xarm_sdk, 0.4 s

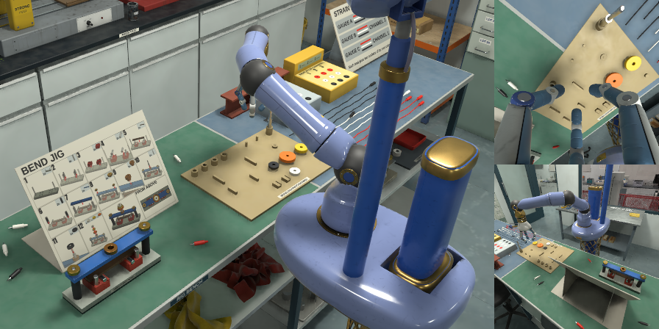R 573 -209 180, -1 1 -100, -99 -15 1, 44, tips 0 -30 147, 26 15 147, -26 15 146. Base. Camera -542 1180 1218, 51 -63 -58, -75 -66 5
arm.set_servo_cartesian([573.0, -209.4, 179.8, 179.5, 0.4, -81.4])
arm.set_gripper_position(261)
arm.move_thumb(0.0, -29.7, 146.6)
arm.move_index(26.3, 15.2, 146.8)
arm.move_middle(-25.6, 14.7, 146.3)
base.move(0.0, 0.0, 0.0)

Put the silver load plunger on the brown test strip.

arm.set_servo_cartesian([596.4, -323.2, 180.1, 180.1, -0.8, -90.1])
arm.set_gripper_position(265)
arm.move_thumb(0.0, -29.7, 146.5)
arm.move_index(27.1, 15.3, 146.8)
arm.move_middle(-26.4, 14.6, 146.6)
